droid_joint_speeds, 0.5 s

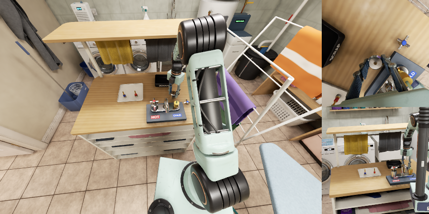R joints -23 42 -13 88 11 52 37, 569 135 64, 0 -1 -100, -51 -86 1, 46. Torso joints 368. Camera -6 146 646, 60 9 -80, 15 -99 0

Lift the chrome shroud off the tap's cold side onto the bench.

[0.01, 0.07, 0.02, 0.00, 0.01, -0.07, -0.01, 0.73, 0.000]
